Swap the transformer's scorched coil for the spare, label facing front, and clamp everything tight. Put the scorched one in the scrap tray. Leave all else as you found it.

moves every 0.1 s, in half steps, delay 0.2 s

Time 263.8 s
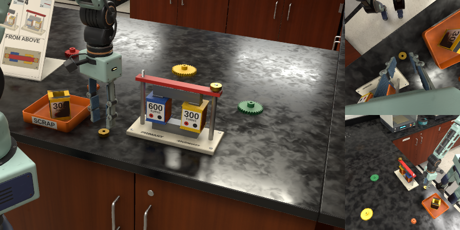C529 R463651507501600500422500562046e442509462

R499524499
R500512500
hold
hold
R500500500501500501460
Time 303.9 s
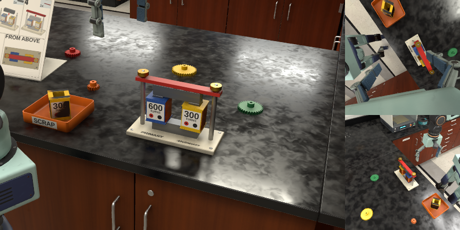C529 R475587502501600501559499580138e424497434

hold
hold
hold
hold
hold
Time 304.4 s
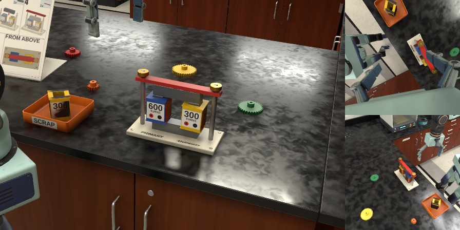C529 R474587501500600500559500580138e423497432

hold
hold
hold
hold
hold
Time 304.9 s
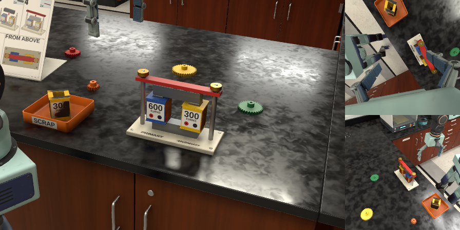C529 R474587501500600500559500580138e423497432

hold
hold
hold
hold
hold
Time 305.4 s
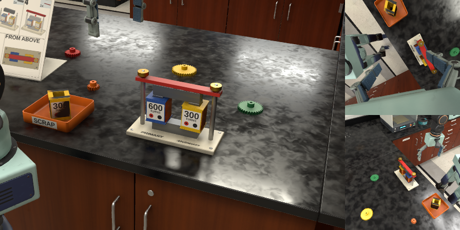C529 R474587501500600500559500580138e423497432

done
